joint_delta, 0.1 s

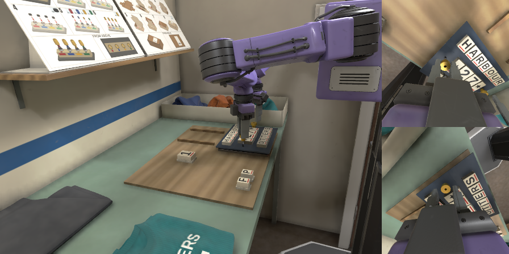R joints 79 57 77 126 -82 -90 -148, 374 -176 85, 0 0 -100, -92 40 0, 36. L joints 83 28 74 115 -78 -90 152, 365 35 87, 0 0 -100, 58 -81 0, 24. Torso joints 793. Base. Camera 118 952 452, 43 -84 -33, -90 -44 -5

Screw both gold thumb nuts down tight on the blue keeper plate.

R481492493486471519390500 L487499500494487502498491 B500500500
